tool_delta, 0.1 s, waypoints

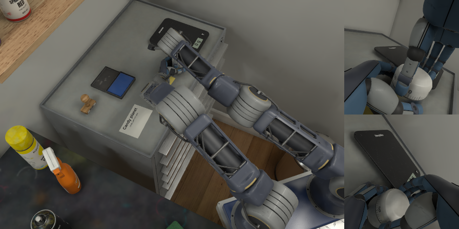R 26 919 823, 0 100 0, 39 0 92, 64, tips 11 0 104, 18 77 105, 3 76 106, -11 69 102. L 25 952 819, 79 35 50, 53 -1 -85, 55, tips 13 -7 104, 20 -74 105, 6 -75 105, -8 -36 47. Camera 974, 0 85 52, 100 0 0

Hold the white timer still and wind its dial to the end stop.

R499500500500500498510t501496500i500505500m500506499r501514500 L501501500502500500485t502471495i499515499m499516498r500501501
